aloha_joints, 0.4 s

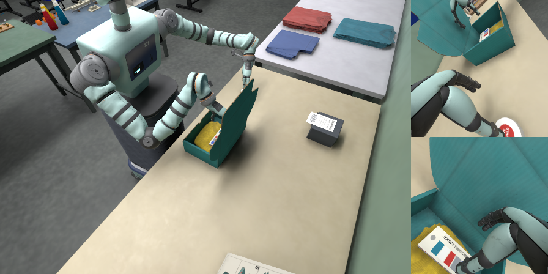R joints 49 12 -31 110 60 -142 105, 507 -46 909, 1 0 -100, 100 -9 1, 70, tips 13 -2 105, 18 81 105, 4 81 105. L joints 29 55 -10 100 112 -91 -13, 485 286 864, 0 -3 -100, -44 90 -3, 79, tips 12 7 104, 18 -84 106, 3 -86 106. Torso joints 217. Base. Camera 749 -586 1579, -32 52 -79, 88 47 -4
[0.507, 0.963, -0.175, 1.751, 1.947, -1.592, -0.221, 0.98, 0.012, 0.007, 0.104, 0.018, -0.084, 0.106, 0.003, -0.086, 0.106, 0.863, 0.212, -0.541, 1.919, 1.053, -2.486, 1.840, 0.87, 0.013, -0.002, 0.105, 0.018, 0.081, 0.105, 0.004, 0.081, 0.105, 0.217, 0.000, 0.000, 0.000]

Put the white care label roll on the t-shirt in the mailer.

[0.494, 0.974, -0.151, 1.646, 1.983, -1.614, -0.352, 0.98, 0.012, 0.007, 0.104, 0.019, -0.085, 0.105, 0.003, -0.086, 0.105, 0.863, 0.213, -0.540, 1.919, 1.053, -2.486, 1.839, 0.88, 0.013, -0.002, 0.105, 0.018, 0.081, 0.106, 0.004, 0.081, 0.105, 0.217, 0.000, 0.000, 0.000]
